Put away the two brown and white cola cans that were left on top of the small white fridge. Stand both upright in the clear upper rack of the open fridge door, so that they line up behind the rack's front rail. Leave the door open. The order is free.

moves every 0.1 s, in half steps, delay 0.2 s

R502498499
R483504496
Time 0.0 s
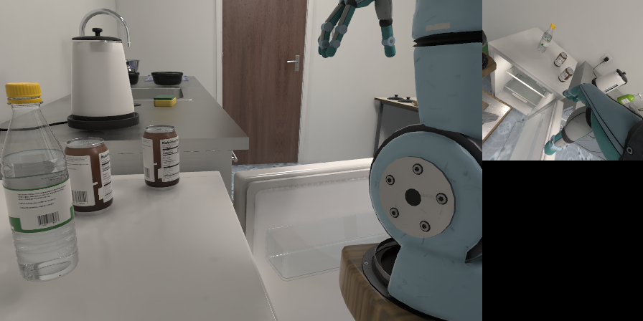C517 R556501423500600500402500483096t515488623i521606624m504606625r487607622l472604602e552426345

R458510494503498501500
R426520491505494502500
R405526487508492503500
R389530485511490504500
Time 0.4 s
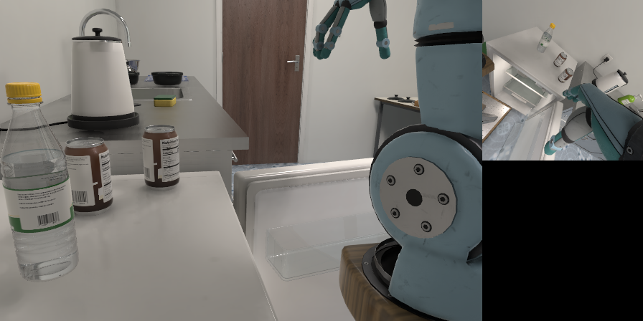C517 R550503422500600501402500481096t515488623i521606624m504606625r487607622l472604602e553426343

R379532483513490505500
R375534482515488504500
R372534481516486506500
R372534481518486505500
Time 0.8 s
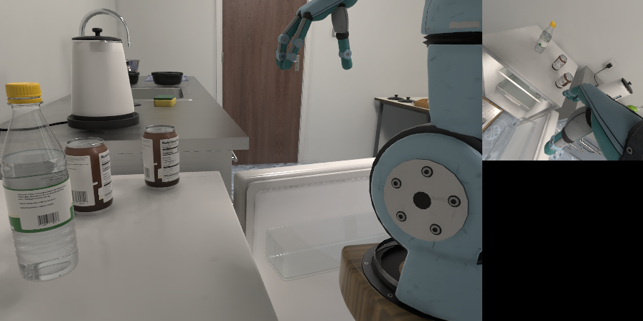C517 R534507420498600506403499477096t515488623i521606624m504606625r487607622l472604602e554425339

R372534481518486505500
R373534483516486506500
R373536483516486506500
R373536483516486506500
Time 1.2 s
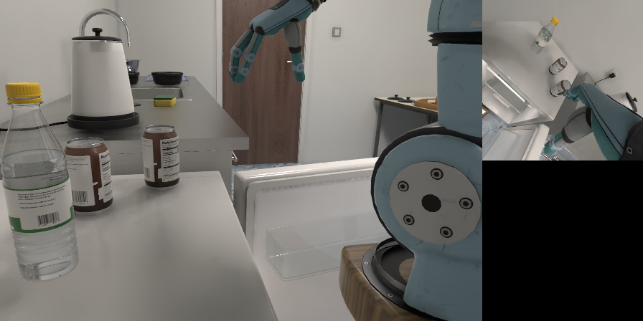C517 R512513418495599515405500469096t515488623i521606624m504606625r487607622l472604602e554425337

R373536483515488504500
R375534484512490503500
R380534484509492505500
R390530487506494504500
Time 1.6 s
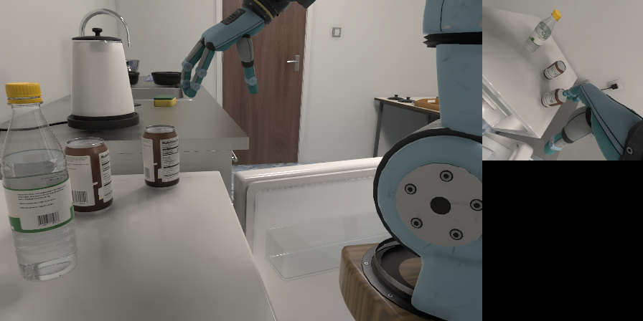C517 R491519416491597522408500462096t515488623i521606624m504606625r487607622l472604602e550425339

R399528487
R415522489
R428518490
R449512494
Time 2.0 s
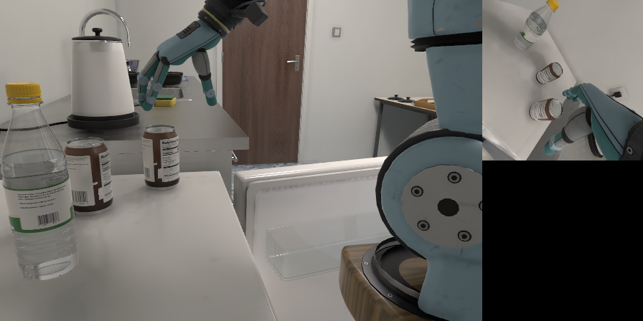C517 R471525414489596525409500459096t515488623i521606624m504606625r487607622l472604602e540427344

hold
hold
hold
hold
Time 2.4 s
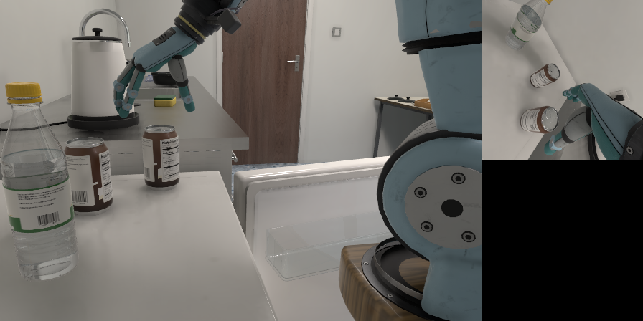C517 R465527413489596525409500459096t515488623i521606624m504606625r487607622l472604602e536427345

R502498499
hold
hold
hold
R504496498
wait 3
R508522503t500502501i500498501m500498500r500498500l500499501
R511546506t500505501i500495501m500494500r500495500l500496502
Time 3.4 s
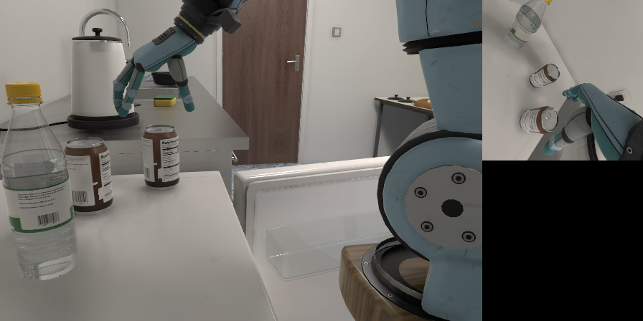C517 R465527413489596525409500459096t515488623i521606624m504606625r487607622l472604602e536427345

R511568506t500508501i500492501m500491500r500491500l500494503
R508574503t500510501i500490500m500490500r500490500l500493504
R504564500t500511500i500490500m500489500r500489500
R502548499t500511500i500490500m500489500r500489500l501495502
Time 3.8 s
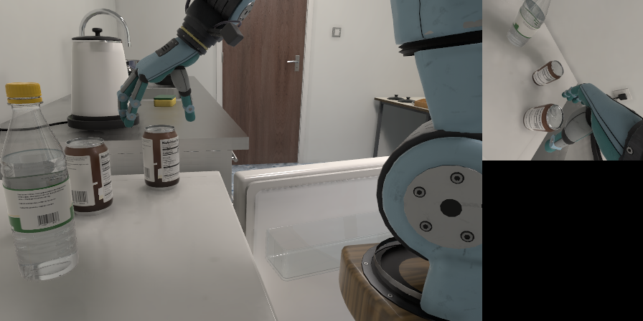C517 R466533414489596525409500459093t515493624i521600625m504601625r488601622l472601604e533428347

R502530499t500511500i500490500m500489500r500489500l501494502
R501518497t500511500i500489500m500489500r500489500l500492502
Rt500511500i500489500m500501500r500489500l500491502
Rt500505500i500497500m500499500r500496500l500492501
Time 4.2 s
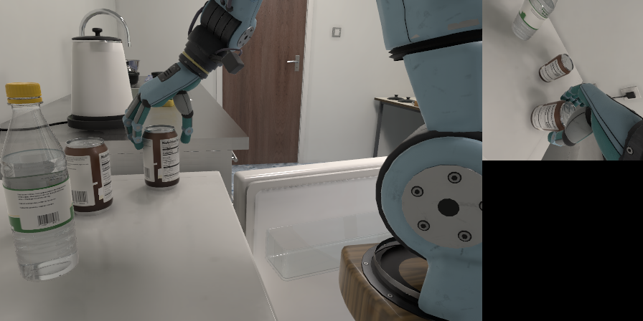C517 R466542414489596525409500459066t515506624i521587625m504588625r488588622l473593607e528430351

Rt501520498i500491499m500495499
R502498499t503535493i499483498m500490498r500499500
R502484499t503539491i499480497m500489498r500495499
R504468500t503539490i499478497m501487498r500494499l500499500
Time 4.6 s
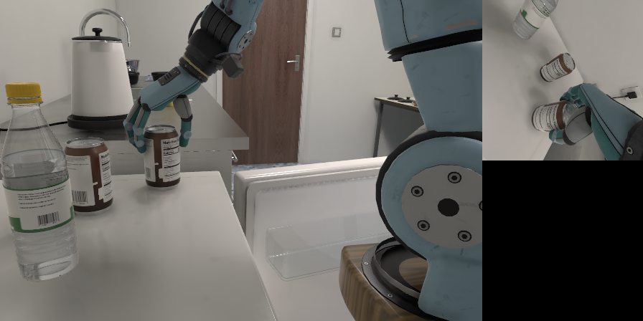C517 R466543414489596525409500459061t515509624i521584625m504586625r487580622l473583609e528430352

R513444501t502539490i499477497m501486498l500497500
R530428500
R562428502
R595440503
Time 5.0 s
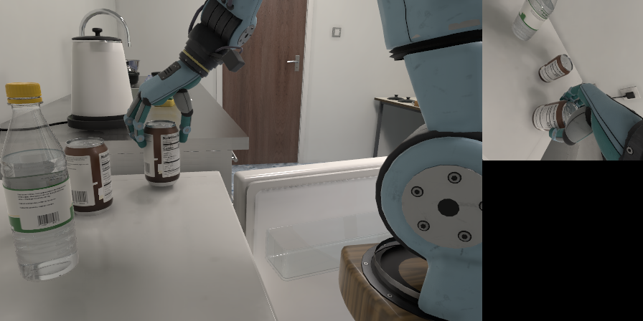C517 R467539414489596525409500459058t516512624i521584625m504585625r487580621l473582609e530429350

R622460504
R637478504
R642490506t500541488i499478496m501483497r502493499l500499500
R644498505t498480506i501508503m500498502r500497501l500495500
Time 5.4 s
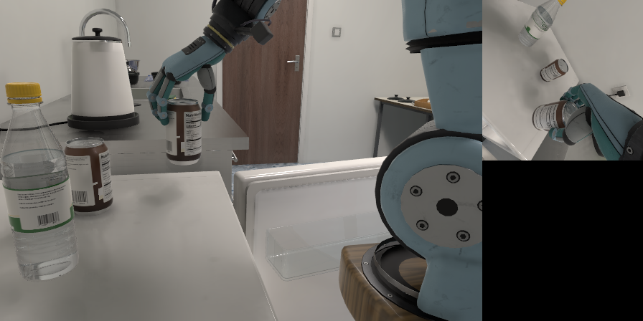C517 R479530415488596525409500459055t518513625i521580625m504585625r486581622l473580609e541427344

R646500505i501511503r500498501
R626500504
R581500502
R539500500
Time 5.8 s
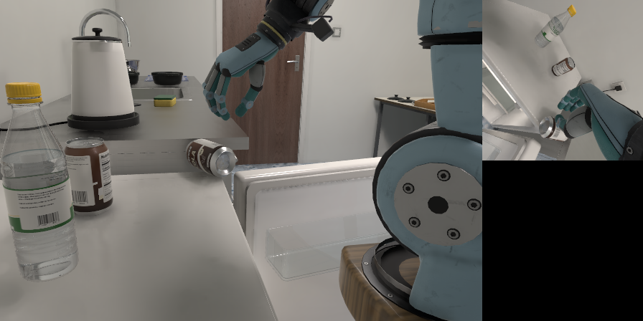C517 R502528416488596525409499459024t516531623i521569625m504572625r488574622l472576609e549426340

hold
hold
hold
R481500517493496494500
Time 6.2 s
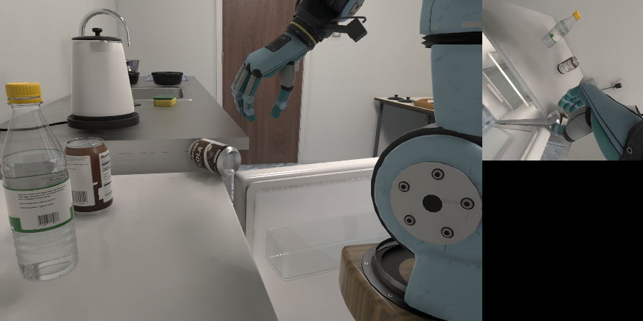C517 R512529416488596525409500459036t515521625i521572625m504572626r488573622l472575609e551425340

R463500536486492487500t500497500i500504500m500503500r500503500l500503500
R445502550478488479500t500493500i500507500m500507500r500507500l500507500
R443502555474484474500t500490500i500510500m500510500r500510500l500509500
R442502553470482471500t500489500i500511500m500511500r500511500l500510500
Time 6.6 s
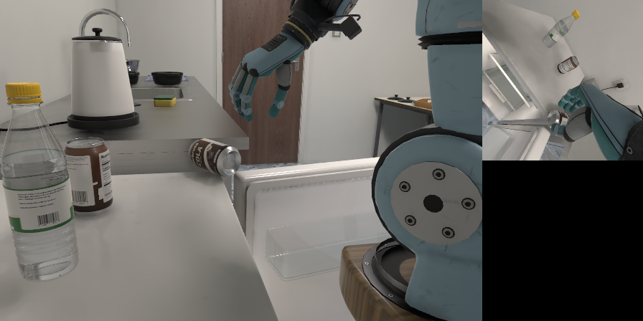C517 R509529419492598520410502457039t515520625i521574625m504574626r488574622l472577609e544427347

R444504552469482470500t500489500i500511500m500511500r500511500l501508500
R445504550469484470500t500488500i500511500m500511500r500511500l501507499
R447504549469484470500t500488500i500511500m500511500r500511500l500508497
R445506550469484470500t500488500i500511500m500511500r500511500l499510496
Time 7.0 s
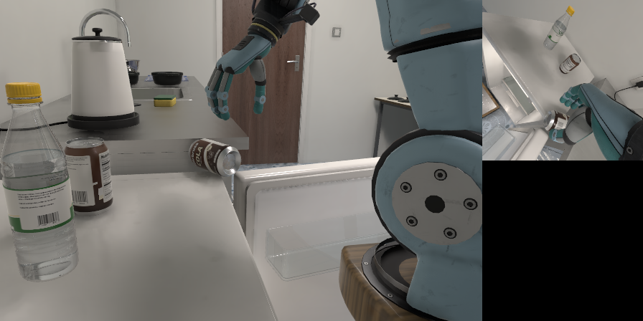C517 R501529427504600506415507448062t515509625i521586625m504586626r487586622l472588609e531431358

R445510550469482470500
R447524549470484471500l499507497
R454538544474486476500
R467548530482490484500
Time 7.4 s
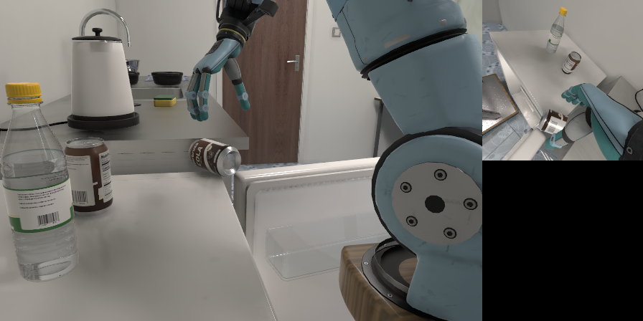C517 R493530434522597490422511439091t515494625i521600625m504599626r487600622l472598606e515442373

R481548517
R492534506
hold
R500504500500500500500
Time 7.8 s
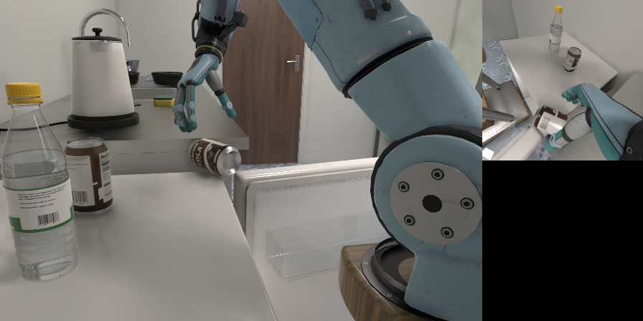C517 R487537440533592481427512432092t515493625i521600625m504600626r487600622l472600604e504454385

hold
hold
R503522497500498500500i500498500r500499500l500499501
R502546495500496500500t500504500i500495500m500496500r500496500l501496502
